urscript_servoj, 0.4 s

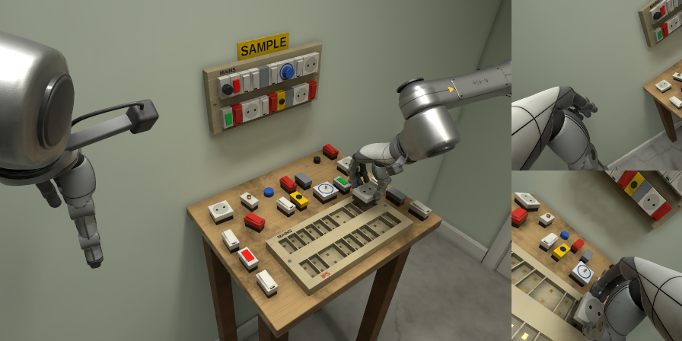R joints 70 69 -68 128 -129 80 -103, 526 -206 71, 1 -7 -100, 100 0 1, 40, tips 14 20 134, 25 76 136, 6 76 136, -11 73 131. L joints 46 90 -9 114 -94 90 -143, 502 364 315, 0 0 -100, -100 0 0, 104, tips 9 10 133, 25 -112 135, 6 -113 135, -11 -113 131. Torso joints 631. Base. Camera 140 355 605, 67 -43 -60, -56 -83 -2
servoj([1.2150, 1.2009, -1.1819, 2.2342, -2.2554, 1.3905, -1.7920]) # right
rq_move(157) # right
set_thumb([0.014, 0.020, 0.134]) # right
set_index([0.025, 0.076, 0.136]) # right
set_middle([0.006, 0.076, 0.136]) # right
set_ring([-0.011, 0.073, 0.131]) # right
servoj([0.7985, 1.5694, -0.1569, 1.9843, -1.6388, 1.5669, -2.5033]) # left
rq_move(0) # left
set_thumb([0.009, 0.010, 0.133]) # left
set_index([0.025, -0.112, 0.135]) # left
set_middle([0.006, -0.113, 0.135]) # left
set_ring([-0.011, -0.113, 0.131]) # left
set_torso([0.631])
set_base([0.000, 0.000, 0.0000])

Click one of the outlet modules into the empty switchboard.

servoj([1.1742, 1.1771, -1.2050, 2.2257, -2.3203, 1.3756, -1.7737]) # right
rq_move(193) # right
set_thumb([0.016, 0.053, 0.125]) # right
set_index([0.023, 0.056, 0.130]) # right
set_middle([0.006, 0.065, 0.132]) # right
set_ring([-0.011, 0.071, 0.131]) # right
